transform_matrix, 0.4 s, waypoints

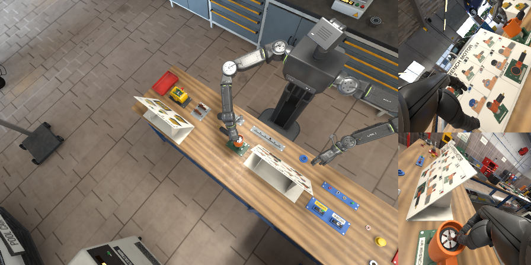R 574 -125 172, -11 11 -99, 65 76 1, 0, tips 13 32 105, 15 43 106, 6 38 54, -8 36 48, -18 35 44. L 413 346 218, 34 0 -94, -87 37 -31, 58, tips 12 -4 105, 20 -74 106, 5 -75 106, -8 -34 56, -18 -33 50. Base. Camera 996 96 1548, -20 -31 -93, -64 76 -12
right matrix: -0.754 0.647 -0.114 0.574 0.638 0.762 0.110 -0.125 0.158 0.011 -0.987 0.172; gripper: 0.000; thumb: 0.013 0.032 0.105; index: 0.015 0.043 0.106; middle: 0.006 0.038 0.054; ring: -0.008 0.036 0.048; little: -0.018 0.035 0.044
left matrix: -0.351 -0.872 0.340 0.413 -0.927 0.375 0.003 0.346 -0.130 -0.314 -0.940 0.218; gripper: 0.058; thumb: 0.012 -0.004 0.105; index: 0.020 -0.074 0.106; middle: 0.005 -0.075 0.106; ring: -0.008 -0.034 0.056; little: -0.018 -0.033 0.050
base: 0.000 0.000 0.000

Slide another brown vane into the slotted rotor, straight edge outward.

right matrix: -0.754 0.647 -0.114 0.574 0.638 0.762 0.110 -0.125 0.158 0.011 -0.987 0.159; gripper: 0.001; thumb: 0.013 0.030 0.105; index: 0.015 0.044 0.106; ring: -0.009 0.035 0.049; little: -0.017 0.035 0.043
left matrix: -0.351 -0.872 0.340 0.413 -0.927 0.375 0.004 0.346 -0.131 -0.314 -0.940 0.218; ring: -0.008 -0.034 0.055
